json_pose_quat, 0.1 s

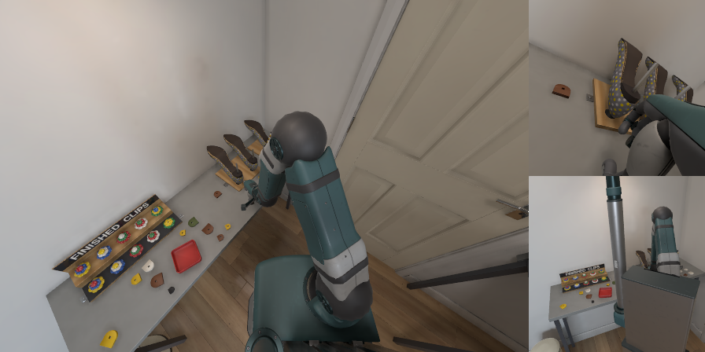R 465 258 64, 9 18 -98, 92 36 15, 26, tips 16 18 106, 17 74 108, 6 44 74. Base. Camera 15 174 802, 61 1 -79, 1 -100 0
{"arm": {"position": [0.465, 0.258, 0.064], "rotation": [0.013, -0.556, -0.825, -0.102], "gripper": 0.026, "thumb": [0.016, 0.018, 0.106], "index": [0.017, 0.074, 0.108], "middle": [0.006, 0.044, 0.074]}, "base": [0.000, 0.000, 0.000]}

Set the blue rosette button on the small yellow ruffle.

{"arm": {"position": [0.507, 0.217, 0.064], "rotation": [0.015, -0.608, -0.788, -0.096], "thumb": [0.017, 0.018, 0.106], "index": [0.016, 0.074, 0.108]}}
